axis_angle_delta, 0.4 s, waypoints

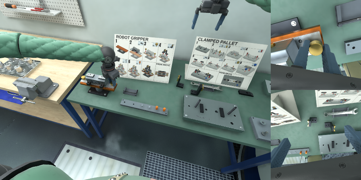R 874 -250 1248, 0 0 -100, 0 -100 0, 110. L 671 240 953, 0 0 -100, -56 -83 0, 26. Base. Head 8 49. Camera 142 12 1545, 64 10 -76, 15 -99 0

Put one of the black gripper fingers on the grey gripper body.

right rotation: 0.47 -0.88 -0.06 0.1
left position: 0.1 -0.1 0.1; rotation: 0.00 0.00 -1.00 51.0; gripper: 0.0
base: 0.0 0.0 0.0
head: 0.0 -0.1
